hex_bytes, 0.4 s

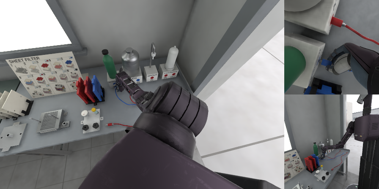R -212 692 495, -79 56 23, 57 82 -3, 10, tips 12 27 104, 19 51 105, 4 50 105, -9 36 47, -18 35 43. Base. Head -61 59. Camera 1560, 0 85 52, 100 0 0

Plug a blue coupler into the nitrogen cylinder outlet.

80B8038057F37C780CFEE800800800800800800800800800800800800800800800800800800800800
